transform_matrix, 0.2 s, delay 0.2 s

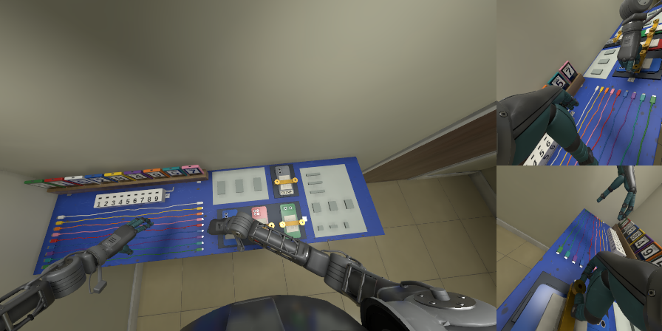R 237 120 26, -1 1 -100, 15 99 1, 10, tips 15 29 106, 18 63 107, 6 45 63, -10 43 56. L 253 414 155, 0 0 -100, -82 57 0, 96, tips 15 12 123, 21 -106 124, 4 -106 125, -13 -107 122. Base. Head -9 69. Camera 216 -9 864, 36 -6 -93, -15 -99 0
right matrix: -0.988 0.152 -0.007 0.237 0.152 0.988 0.010 0.120 0.009 0.009 -1.000 0.026; gripper: 0.010; thumb: 0.015 0.029 0.106; index: 0.018 0.063 0.107; middle: 0.006 0.045 0.063; ring: -0.010 0.043 0.056
left matrix: -0.568 -0.823 -0.003 0.253 -0.823 0.568 -0.004 0.414 0.005 0.000 -1.000 0.155; gripper: 0.096; thumb: 0.015 0.012 0.123; index: 0.021 -0.106 0.124; middle: 0.004 -0.106 0.125; ring: -0.013 -0.107 0.122
base: 0.000 0.000 0.000
head: -0.151 1.199

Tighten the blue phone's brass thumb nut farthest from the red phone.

right matrix: -0.964 0.266 -0.006 0.233 0.266 0.964 0.011 0.123 0.009 0.009 -1.000 0.026; gripper: 0.000; thumb: 0.020 0.039 0.101; index: 0.019 0.054 0.104; middle: 0.006 0.044 0.064
left matrix: -0.568 -0.823 -0.004 0.252 -0.823 0.568 -0.004 0.414 0.005 0.001 -1.000 0.155
head: -0.153 1.199
